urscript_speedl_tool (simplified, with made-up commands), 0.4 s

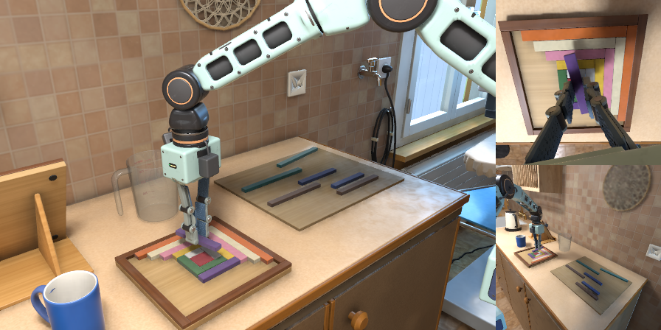R -104 433 706, 0 100 0, 59 0 81, 17. Base. Camera 513, -1 39 92, 100 1 0

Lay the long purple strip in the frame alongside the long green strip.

speedl(in_tool([-0.013, -0.114, 0.042, 0.01, 0.01, 0.46]), a=5)
rq_move(232)
set_base([0.000, 0.000, 0.000])
